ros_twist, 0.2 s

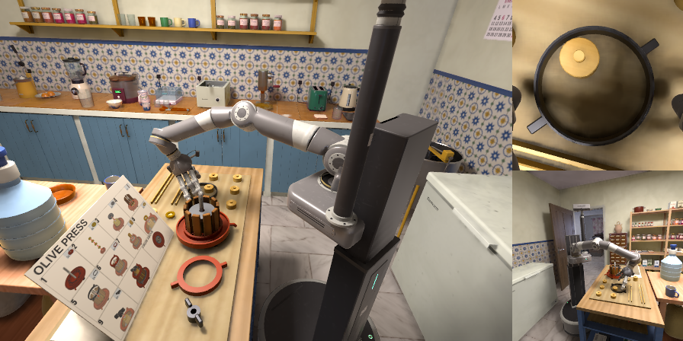R 635 271 69, -23 -41 -88, -87 49 0, 152, tips 0 -90 176, 30 125 157, 0 88 178, -30 125 157. Base. Camera -355 738 758, 66 -56 -49, -63 -77 3

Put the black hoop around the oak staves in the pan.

twist: {linear: {x: 0.000, y: -0.001, z: -0.027}, angular: {x: 0.00, y: 0.00, z: 0.00}}
gripper: {position: 0.152}
thumb: {thumb_x: 0.000, thumb_y: 0.000, thumb_z: 0.000}
index: {index_x: 0.000, index_y: 0.000, index_z: 0.000}
middle: {middle_x: 0.000, middle_y: 0.000, middle_z: 0.000}
ring: {ring_x: 0.000, ring_y: 0.000, ring_z: 0.000}
cmd_vel: {linear: {x: 0.000, y: 0.000}, angular: {z: 0.00}}
